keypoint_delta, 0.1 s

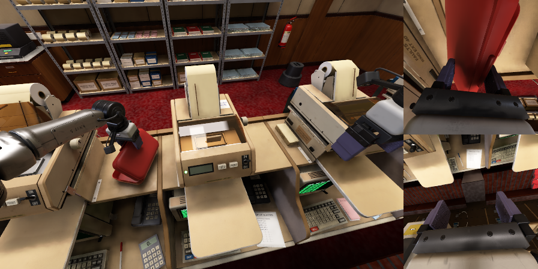R 337 245 182, 0 100 0, 98 0 19, 94. L -296 494 381, 8 100 -1, -98 8 18, 60. Base. Camera 649, 0 75 66, 100 0 0

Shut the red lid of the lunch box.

R500500500 L470514506521503496519489497 B500500500
